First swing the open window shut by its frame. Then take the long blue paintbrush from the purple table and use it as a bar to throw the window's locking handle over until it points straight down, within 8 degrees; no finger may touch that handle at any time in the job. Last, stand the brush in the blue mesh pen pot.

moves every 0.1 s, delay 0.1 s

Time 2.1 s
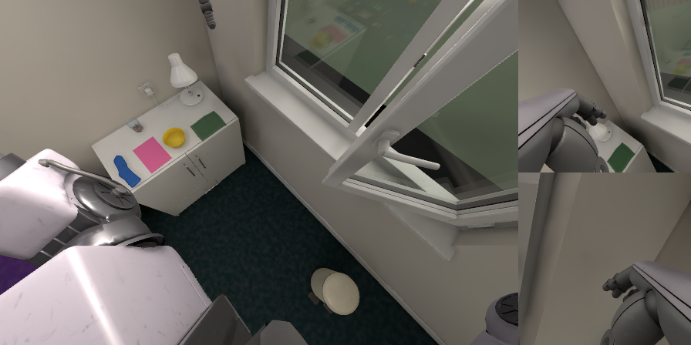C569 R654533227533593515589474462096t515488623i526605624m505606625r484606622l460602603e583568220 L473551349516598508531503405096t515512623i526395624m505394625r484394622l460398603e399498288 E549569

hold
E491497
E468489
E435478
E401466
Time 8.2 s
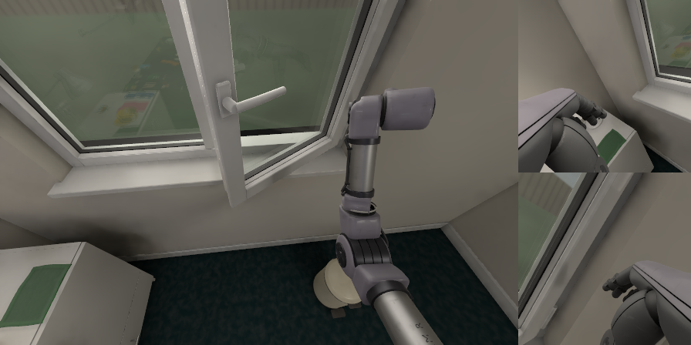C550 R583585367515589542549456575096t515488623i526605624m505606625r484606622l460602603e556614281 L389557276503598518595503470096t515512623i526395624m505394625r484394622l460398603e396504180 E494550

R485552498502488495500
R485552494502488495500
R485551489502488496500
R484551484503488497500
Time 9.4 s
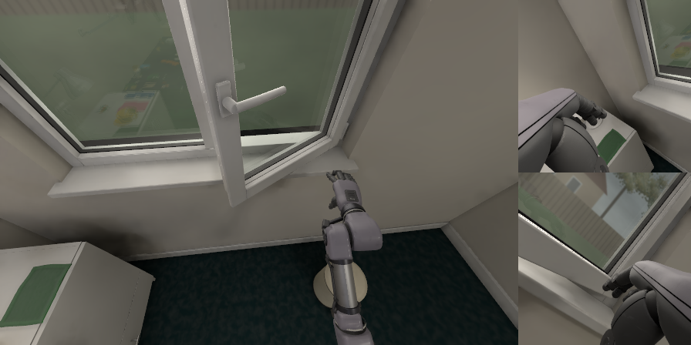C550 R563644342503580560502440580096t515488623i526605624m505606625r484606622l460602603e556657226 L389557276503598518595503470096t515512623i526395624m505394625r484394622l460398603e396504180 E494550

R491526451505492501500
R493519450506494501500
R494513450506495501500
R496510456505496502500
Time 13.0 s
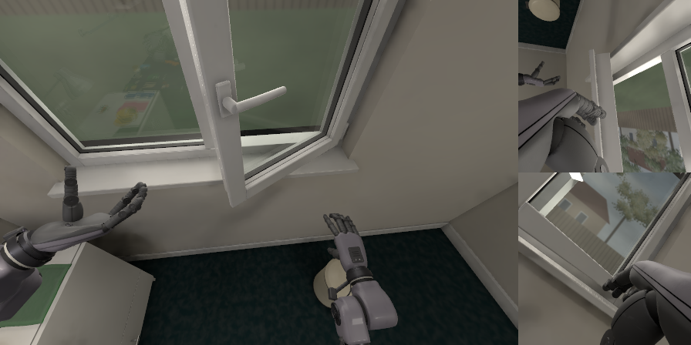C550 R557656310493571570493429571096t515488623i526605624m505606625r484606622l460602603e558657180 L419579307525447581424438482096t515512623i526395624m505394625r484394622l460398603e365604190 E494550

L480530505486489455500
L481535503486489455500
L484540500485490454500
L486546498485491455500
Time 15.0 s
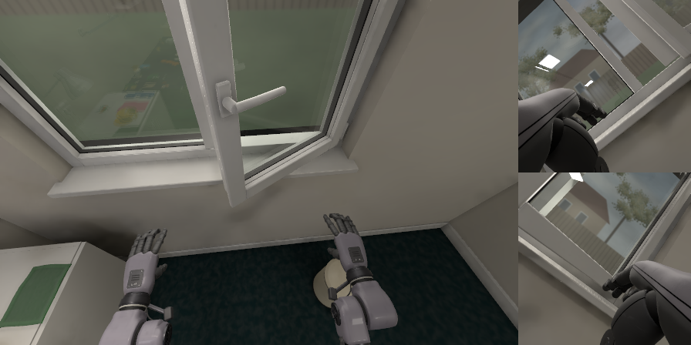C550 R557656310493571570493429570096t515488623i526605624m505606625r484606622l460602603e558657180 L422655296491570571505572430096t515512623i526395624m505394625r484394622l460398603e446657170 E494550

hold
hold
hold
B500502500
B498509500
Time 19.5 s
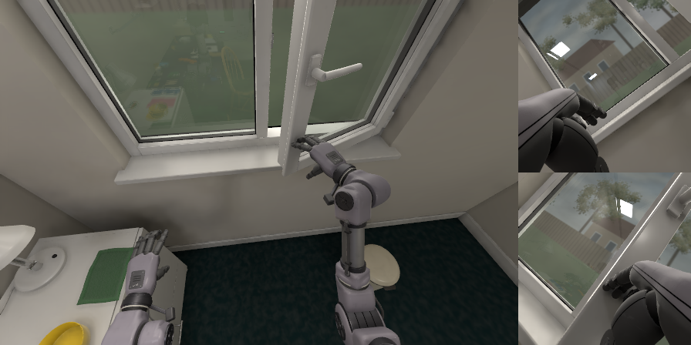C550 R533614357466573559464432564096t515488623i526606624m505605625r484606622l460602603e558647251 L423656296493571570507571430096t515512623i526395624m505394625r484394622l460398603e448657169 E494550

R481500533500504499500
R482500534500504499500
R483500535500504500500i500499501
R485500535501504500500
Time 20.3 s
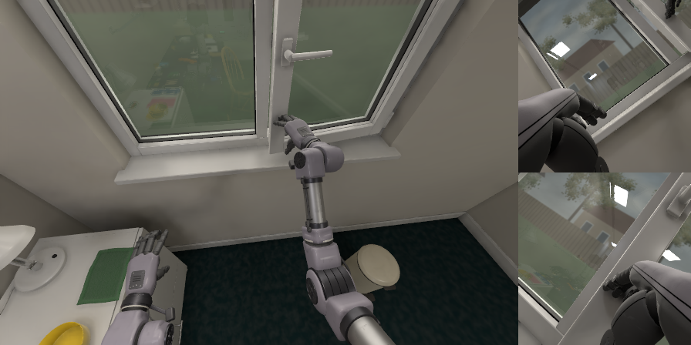C550 R519614387473574562471432567096t515488623i526605624m505607625r484606622l460602603e540631267 L423656296493571570507571430096t515512623i526395624m505394625r484394622l460398603e448657169 E494550

R493500528501503500500m500499500
R495500523
R496500518500502500500
R497500516
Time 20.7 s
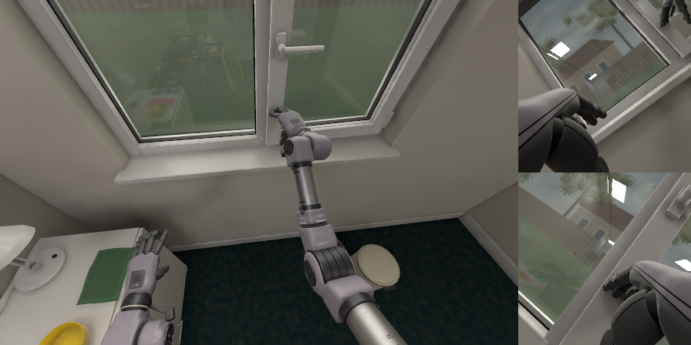C550 R516614397474573563473432568096t515488623i526605624m505606625r484606622l460602603e538620275 L423656296493571570507571430096t515512623i526395624m505394625r484394622l460398603e448657169 E494550

R497500515500502500500
R497500515
R497500515
R499500509r500504499
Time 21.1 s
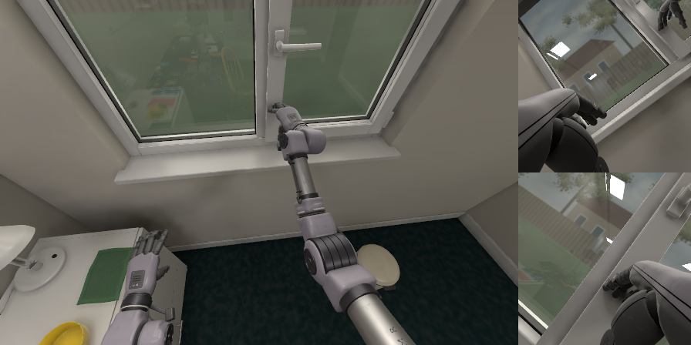C550 R515613405476573564474432568096t515488623i526605624m505605626r484600623l460602603e537613279 L423656296493571570507571430096t515512623i526395624m505394625r484394622l460398603e448657170 E494550

R500503506m500504500
R500503506498500500500r499510498
Rm500506499r499511498
Rm500507499r499513497
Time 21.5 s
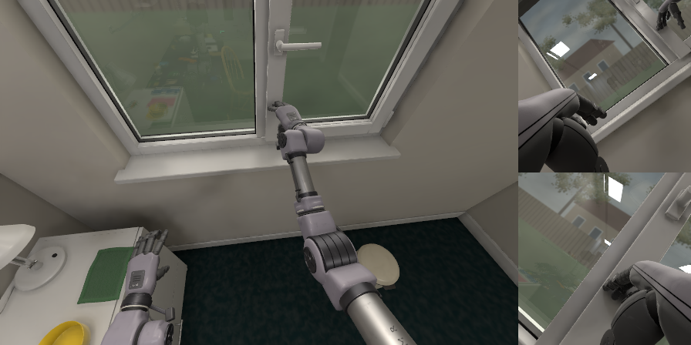C550 R515613406476572566475430567096t515488623i526605624m505602626r485598623l460602603e537612280 L423656296493571570507570429096t515512623i526395624m505394625r484394622l460398603e448657170 E494550

R501503503m500508499r499514497
R502503491m500509499r499515497
R505504477r499516496
R511513465498501500500m500501500
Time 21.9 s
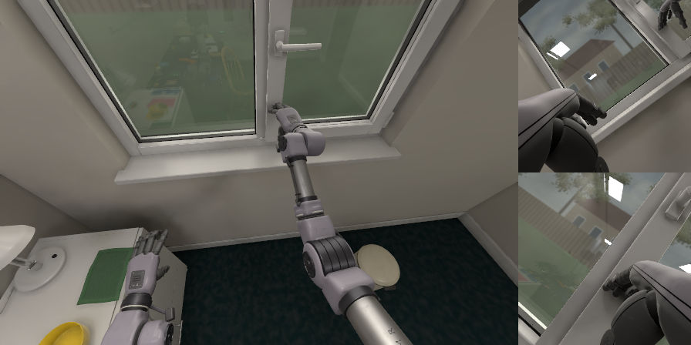C550 R515614402476572565475431568096t515488623i526605624m505610625r483610621l460602603e537615278 L423656296493571570507571430096t515512623i526395624m505394625r484394622l460398603e448657169 E494550

R518527459498503501500m500497501r500497501
R522537462499504501500m500496501r501492503
R524539469499505501500
R525540469499505501500m500498500
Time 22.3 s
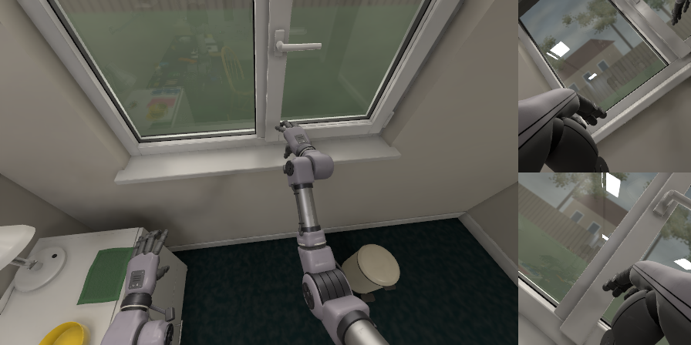C550 R521623389478573565478432570096t515488623i526605624m505608625r483611621l460602603e537632265 L423656296493571570507570429096t515512623i526395624m505394625r484394622l460398603e448657169 E494550

R524537467500505501500
R524535465500505501500
R523532463500504501500
R523530460500504500500
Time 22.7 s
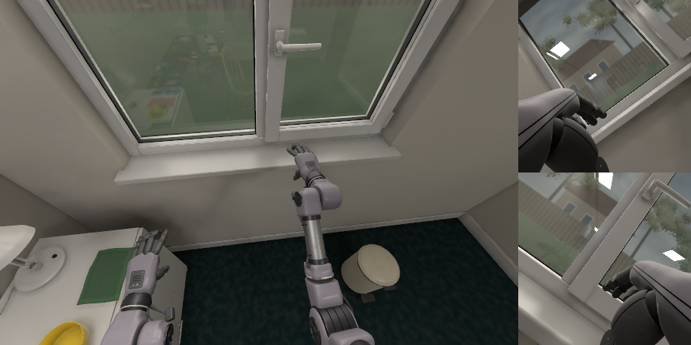C550 R533641372483573566486431571096t515488623i526605624m505606625r484607622l460602603e542646249 L423656296493571570507571430096t515512623i526395624m505394625r484394622l460398603e448657169 E494550

R523528457500504500500
R522525455500504500500
R520520455501504500500
R520517452501503499500
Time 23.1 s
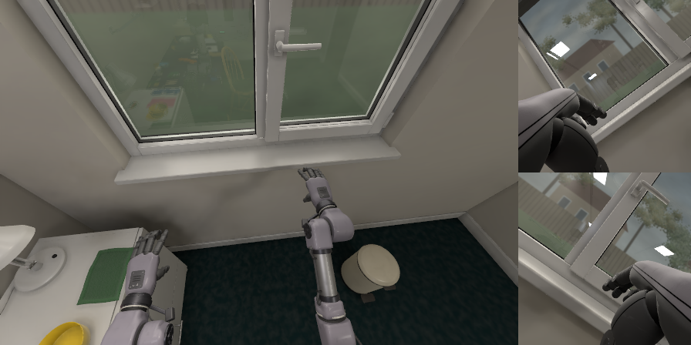C550 R543652354487572568490431572096t515488623i526605624m505606625r484607622l460602603e547656230 L423656296493571570507571430096t515512623i526395624m505394625r484394622l460398603e448657169 E494550

R519513450500503499500
R518509449500503499500
R516506450501502499500
R515502448501502499500
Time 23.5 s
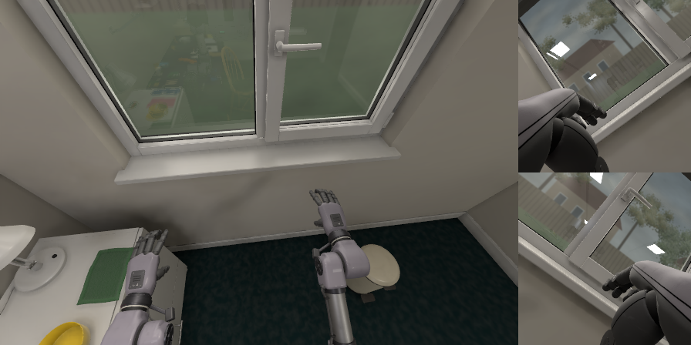C550 R551657332491572569492430571096t515488623i526605624m505606625r484607622l460602603e552660207 L423656296493571570507571430096t515512623i526395624m505394625r484394622l460398603e448657169 E494550

R514499448
R511497457
R508497469500501500500
R504497483
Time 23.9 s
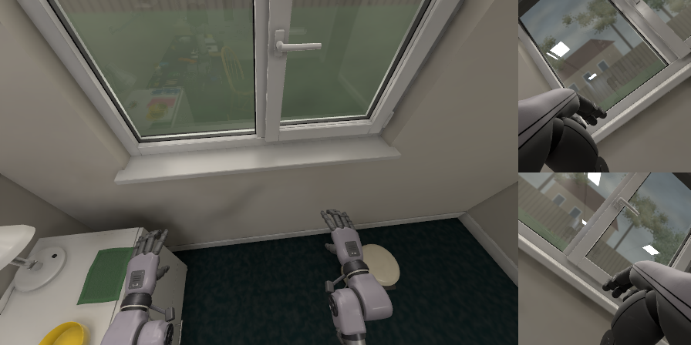C550 R556657313492571570493430571096t515488623i526605624m505606625r484607622l460602603e557658185 L423656296493571570507571430096t515512623i526395624m505394625r484394622l460398603e448657170 E494550

R501499495500500500500
hold
hold
hold
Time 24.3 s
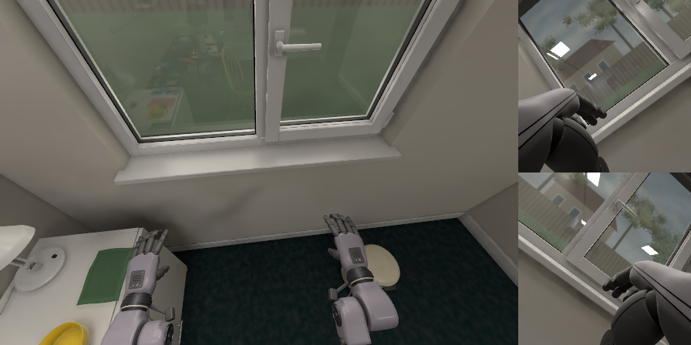C550 R557656309493571570493430571096t515488623i526605624m505606625r484607622l460602603e558657180 L423656296493571570507571430096t515512623i526395624m505394625r484394622l460398603e448657169 E494550

hold
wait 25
B499500502
B497502507
B495504513
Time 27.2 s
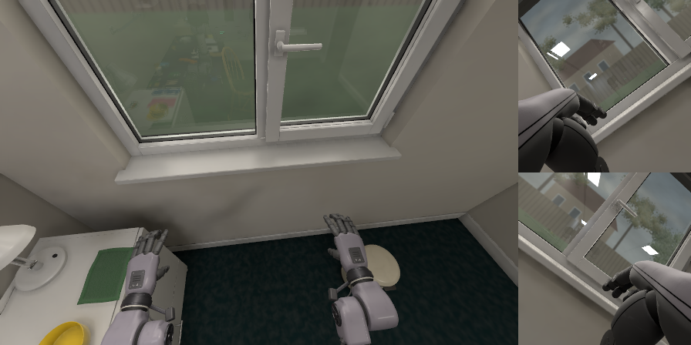C550 R557656309493571570493430571096t515488623i526605624m505606625r484607622l460602603e558657180 L423656296493571570507571430096t515512623i526395624m505394625r484394622l460398603e448657169 E494550

R499501499 B492506520
B490507527
B487509534
B484511538
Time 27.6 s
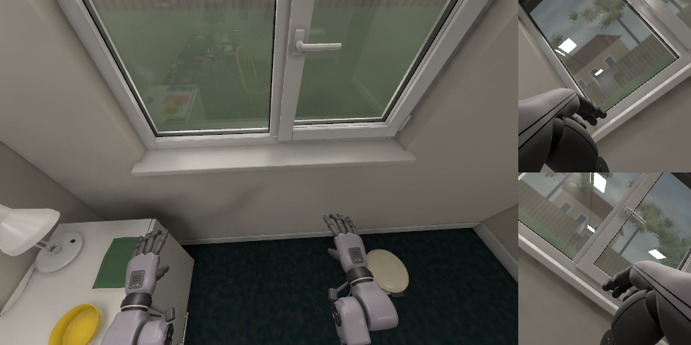C550 R557656309493571570493430571096t515488623i526605624m505606625r484607622l460602603e558657180 L423656296493571570507571430096t515512623i526395624m505394625r484394622l460398603e448657171 E494550

B481513545
B480514550
B478515555
B476516560
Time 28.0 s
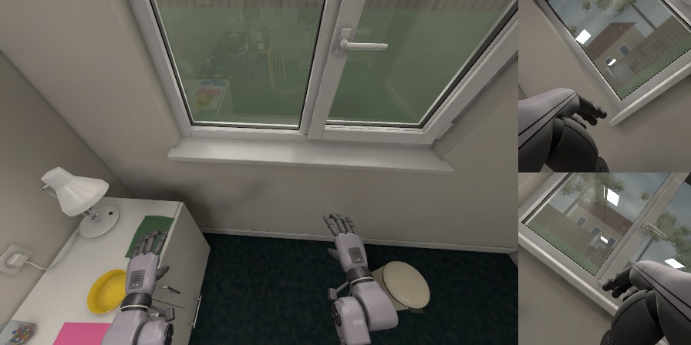C550 R557656309493571570493430571096t515488623i526605624m505606625r484607622l460602603e558657180 L423656296493571570507571430096t515512623i526395624m505394625r484394622l460398603e448657169 E494550

B474517564
B472519569
B470520573
B468521577
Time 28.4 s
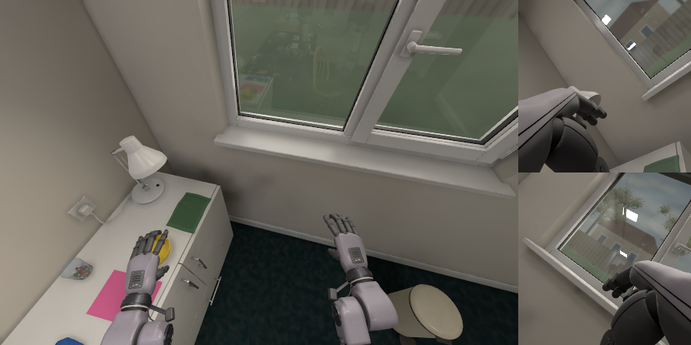C550 R557656309493571570493430571096t515488623i526605624m505606625r484607622l460602603e559657180 L423656296493571570507571430096t515512623i526395624m505394625r484394622l460398603e448657173 E494550

B468521578
B467521580
B466521583
B465522584
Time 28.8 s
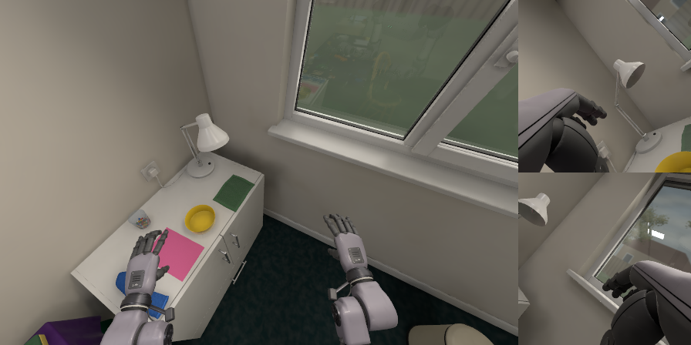C550 R557656309493571570493430571096t515488623i526605624m505606625r484607622l460602603e559657180 L423656296493571570507571430096t515512623i526395624m505394625r484394622l460398603e448657173 E494550

B465522585
B464523587
B464523588
B465522584
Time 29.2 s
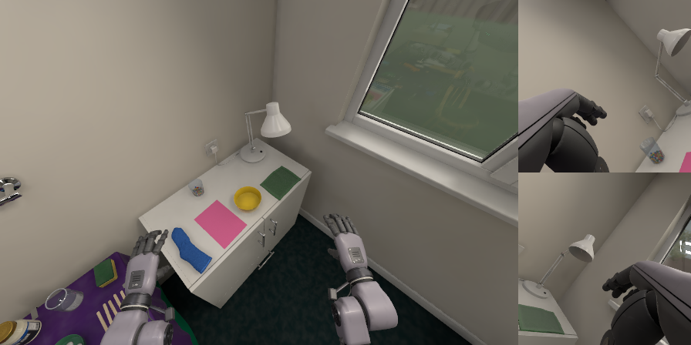C550 R557656309493571570493430571096t515488623i526605624m505606625r484607622l460602603e559657180 L423656296493571570507571430096t515512623i526395624m505394625r484394622l460398603e448657173 E494550

B466522584
B466522583
B467522581
B467521579
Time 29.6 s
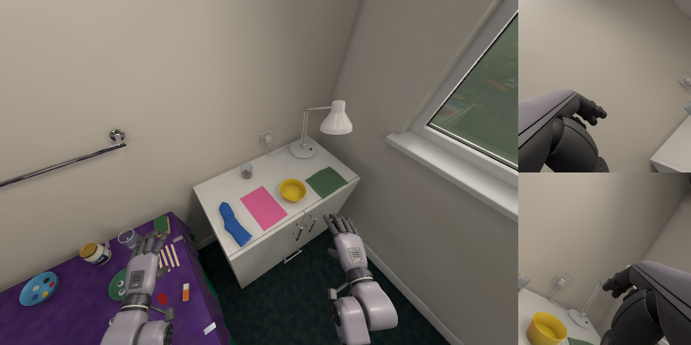C550 R557656309493571570493430571096t515488623i526605624m505606625r484607622l460602603e559657180 L423656296493571570507571430096t515512623i526395624m505394625r484394622l460398603e448657173 E494550

B469520576
B471519571
B472519569
B474517564
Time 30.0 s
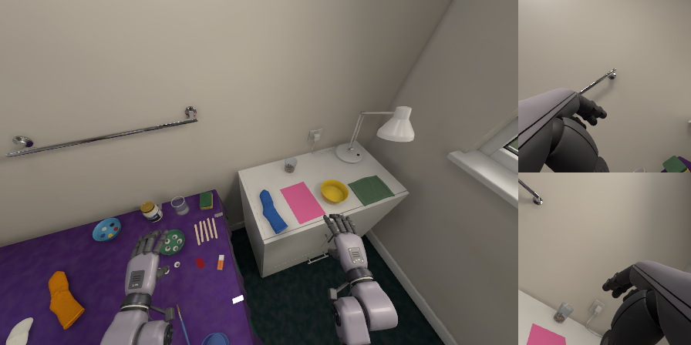C550 R557656309493571570493430571096t515488623i526605624m505606625r484607622l460602603e558657180 L423656296493571570507571430096t515512623i526395624m505394625r484394622l460398603e448657169 E494550

B476516559
B478515555
B481513548
B482512544
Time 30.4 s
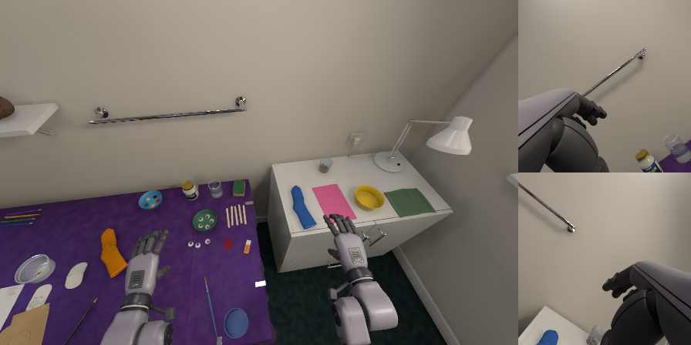C550 R557656309493571570493430571096t515488623i526605624m505606625r484607622l460602603e558657180 L423656296493571570507571430096t515512623i526395624m505394625r484394622l460398603e448657171 E494550

B484511538
B487509531
B490507526
B493505519
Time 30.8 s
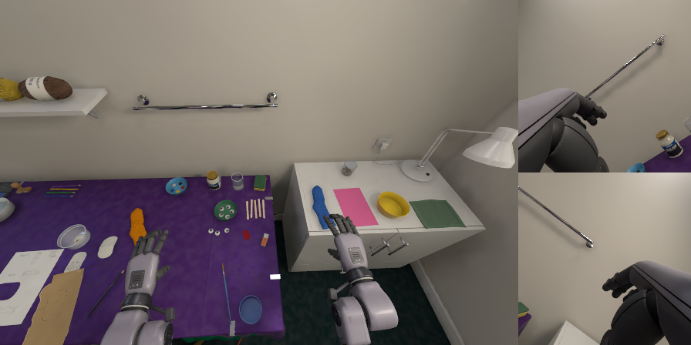C550 R557656309493571570493430571096t515488623i526605624m505606625r484607622l460602603e558656180 L423656296493571570507571430096t515512623i526395624m505394625r484394622l460398603e448657170 E494550

B495504513
hold
hold
hold
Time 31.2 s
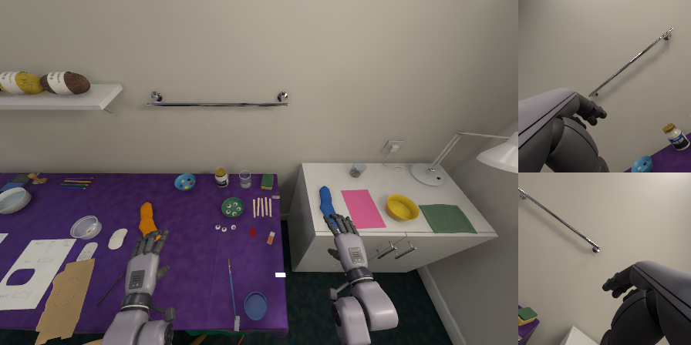C550 R557656309493571570493430571096t515488623i526605624m505606625r484607622l460602603e558656180 L423656296493571570507571430096t515512623i526395624m505394625r484394622l460398603e448657169 E494550

hold
hold
hold
hold
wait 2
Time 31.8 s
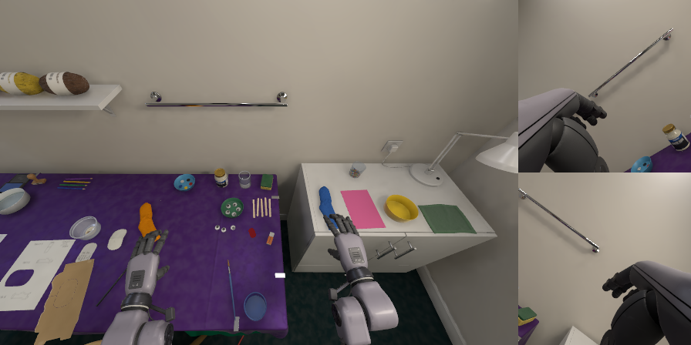C550 R557656309493571570493430571096t515488623i526605624m505606625r484607622l460602603e558657180 L423656296493571570507571430096t515512623i526395624m505394625r484394622l460398603e448657169 E494550

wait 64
B501504500
B502512500
B504522500
B506531501
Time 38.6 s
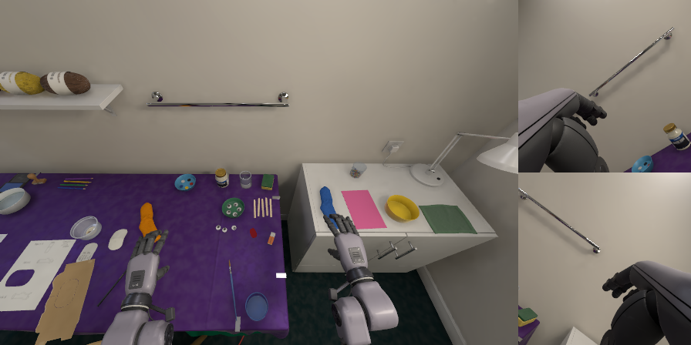C550 R558656309493571570493430571096t515488623i526605624m505606625r484607622l460602603e559657180 L423656296493571570508571430096t515512623i526395624m505394625r484394622l460398603e449657169 E494550

B507539501
B508546501
B509553500
B511558501
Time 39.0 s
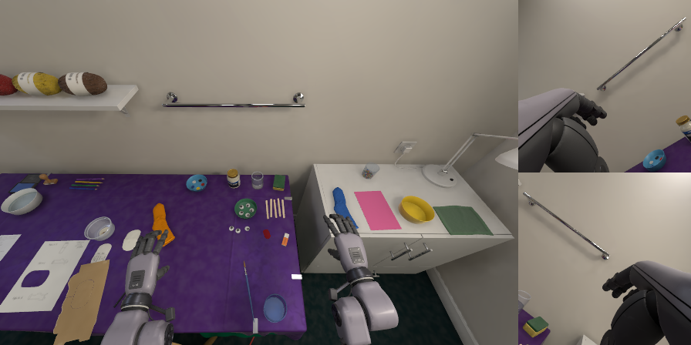C550 R557656309493571570493430571096t515488623i526605624m505606625r484607622l460602603e561656180 L423656296493571570507571430096t515512623i526395624m505394625r484394622l460398603e451657169 E494550

B512563501
B512565501
B512568501
B512569501
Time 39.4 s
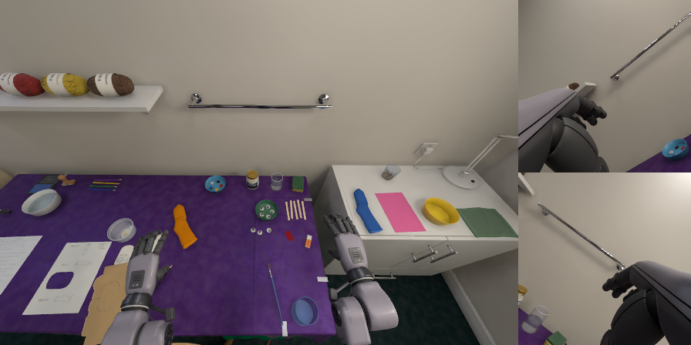C550 R557656309493571570493430571096t515488623i526605624m505606625r484607622l460602603e562657180 L423656296493571570507571430096t515512623i526395624m505394625r484394622l460398603e452657169 E494550

B512570501
B512567501
B512564501
B511561501
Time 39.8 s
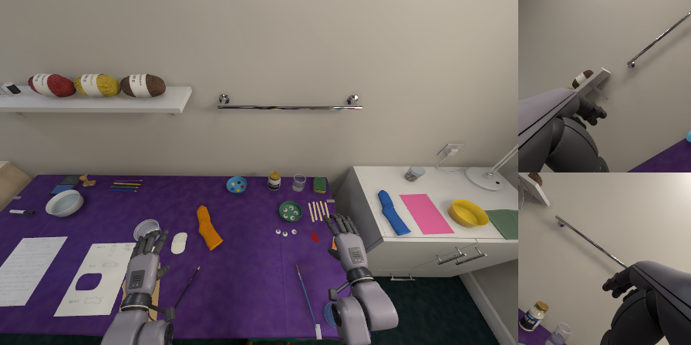C550 R557656309493571570493430571096t515488623i526605624m505606625r484607622l460602603e562656180 L423656296493571570507571430096t515512623i526395624m505394625r484394622l460398603e452657169 E494550

B510557501
B509551501
B508545501
B507537501
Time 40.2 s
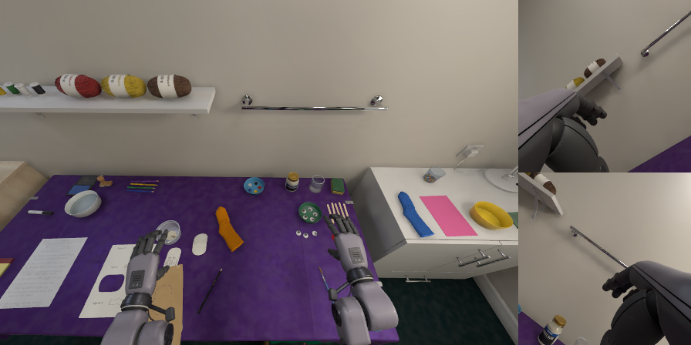C550 R557656309493571570493430571096t515488623i526605624m505606625r484607622l460602603e561657180 L423656296493571570507571430096t515512623i526395624m505394625r484394622l460398603e451657169 E494550

B505529500
B504521500
B502512500
hold
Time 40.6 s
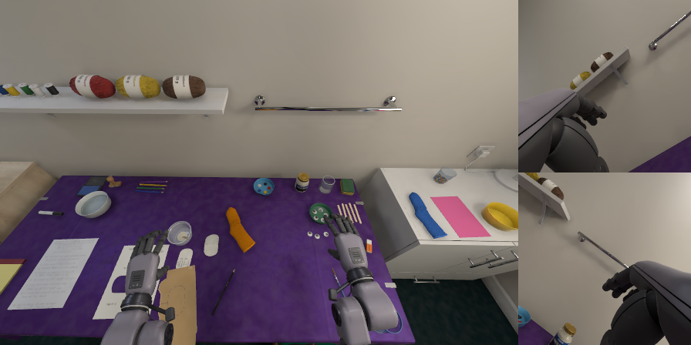C550 R557656309493571570493430571096t515488623i526605624m505606625r484607622l460602603e559657180 L423656296493571570507571430096t515512623i526395624m505394625r484394622l460398603e449657169 E494550

hold
hold
hold
hold
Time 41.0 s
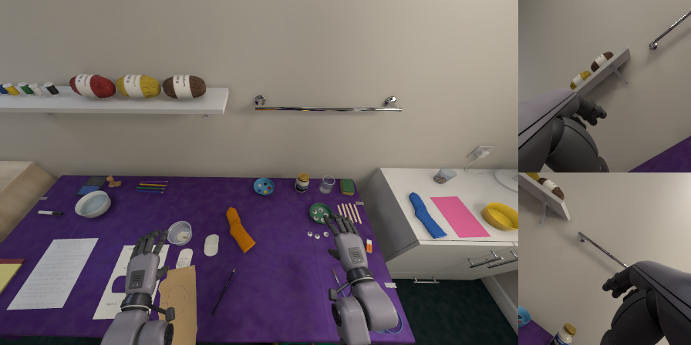C550 R557656309493571570493430571096t515488623i526605624m505606625r484607622l460602603e558657180 L423656296493571570507571430096t515512623i526395624m505394625r484394622l460398603e448657169 E494550

hold
hold
Lt511493502i501495498m500498500
Lt543468499i502485493m500490498r499495498l500499499
Lt559437483i503470481m500476494r499485495l499494496
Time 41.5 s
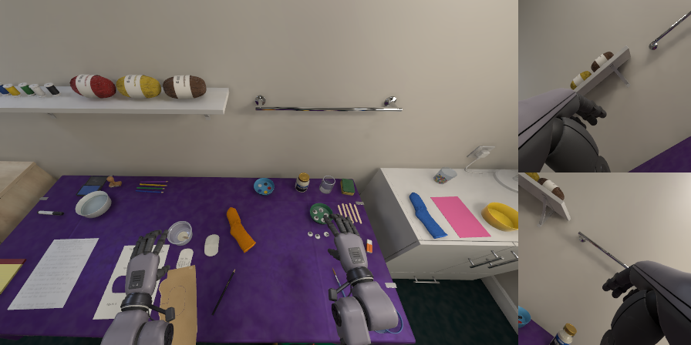C550 R557656309493571570493430571096t515488623i526605624m505606625r484607622l460602603e558657180 L423656296493571570507571430096t521509624i526392624m505393625r484394622l460398603e448657169 E494550

Lt546414463i503471479m500462483r497472485l497486489
Lt502412452i503476478m500465480r497470480l496483486
Lt484443466i501489488m500482488r498479484l497485487
Lt483475486i501496495m500491492r499493494
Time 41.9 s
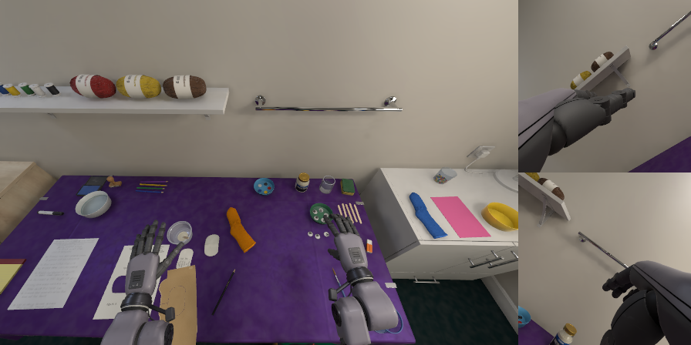C550 R557656309493571570493430571096t515488623i526605624m505606625r484607622l460602603e558657180 L423656296493571570507571430041t575413583i530361603m505352608r481363605l458386594e448657169 E494550

Lt490493497i500501501m500499498
Lt497499500i497523512m500514509r501507506l500501500
Lt501502502i495545509m500541516r503528513l503512507
Lt504504503i495550502m500551509r505548509l507533510
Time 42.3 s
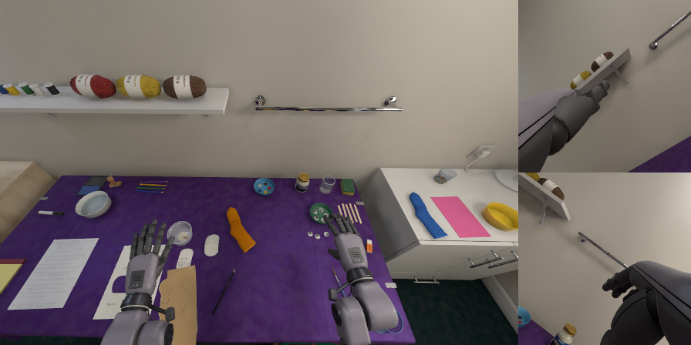C550 R557656309493571570493430571096t515488623i526605624m505606625r484607622l460602603e558657180 L423656296493571570507571430019t560399576i528373611m505357611r481363605l457382590e448657169 E494550

Lt504505503i497535491m500547496r505551498l509543503
Lm500529492r503533493l507535495
Li500506496
Lm500505498r500505497
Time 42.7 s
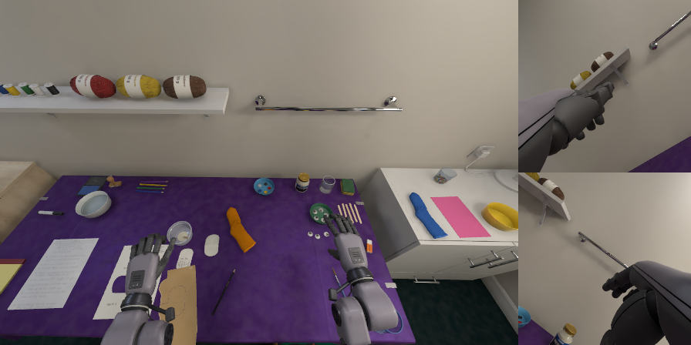C550 R557656309493571570493430571096t515488623i526605624m505606625r484607622l460602603e558657180 L423656296493571570507571430000t564404579i524418606m505413612r486418608l466427595e448657169 E494550

Lm500502499l501503497
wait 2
Rm500487500r501495501
Rm500460490r503471499l503485506
Rm500443467r505440476l510454501
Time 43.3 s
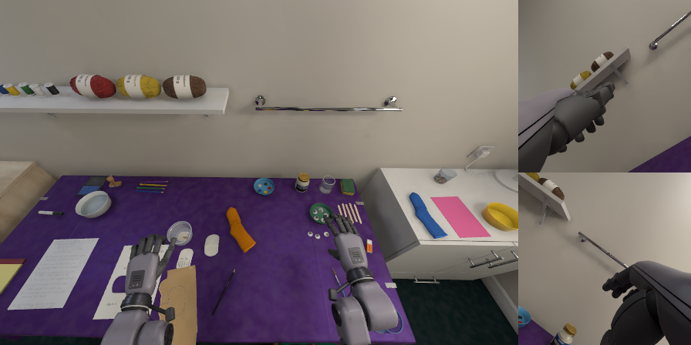C550 R557656309493571570493430571096t515488623i526605624m505606625r484607622l460602603e558657180 L423656296493571570507571430000t564404579i524419605m505416611r486422606l467432591e448657169 E494550

Rm500453452r504441451l513437477
Rm500477460r502466449l509453453
Rr500491469
Rr500499490
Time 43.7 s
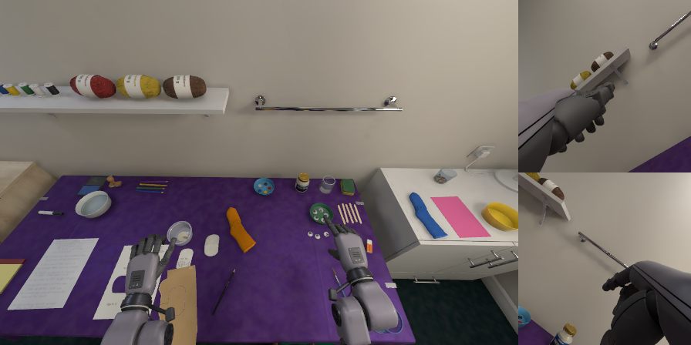C550 R557656309493571570493430571072t515488623i526605624m505545581r489540579l473538584e558657180 L423656296493571570507571430000t564404579i524419605m505416611r486422606l467432591e448657169 E494550

Rm500499498r500500495l500500494
R500503500499501501500t500503501i499494501l500500496
R502509499495502503500t500506501i499491501m500500499
R503517498491504505500t500509501i499489501
